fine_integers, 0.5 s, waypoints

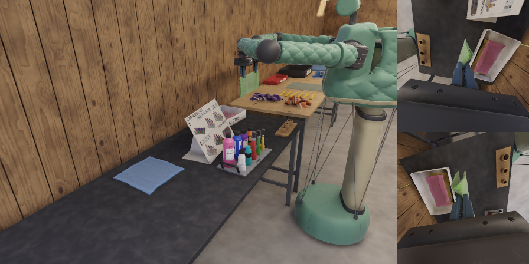R 642 -83 401, 1 0 -100, -96 29 0, 4. L 700 108 401, -1 0 -100, 96 -29 -1, 5. Base. Camera 417 1922 774, 30 -87 -39, -95 -31 -5
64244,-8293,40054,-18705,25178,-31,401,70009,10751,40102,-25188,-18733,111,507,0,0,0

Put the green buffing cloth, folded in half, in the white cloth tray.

81574,-13588,37135,-17461,24857,-1957,0,88279,5094,37054,-26704,-18827,-1469,639,-1,-29,-2
